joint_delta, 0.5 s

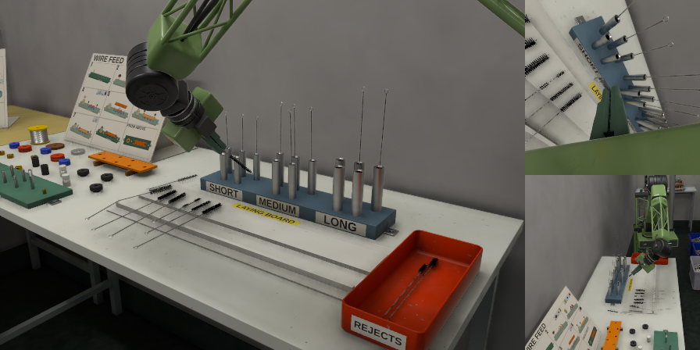R joints 3 48 85 -51 64 50, 942 -216 912, -11 -69 -71, -33 -65 68, 0. Torso joints 562. Base. Camera 401 610 1206, 45 -83 -33, -88 -47 -1

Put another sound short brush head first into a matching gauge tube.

R534488467495504968499 B500500500
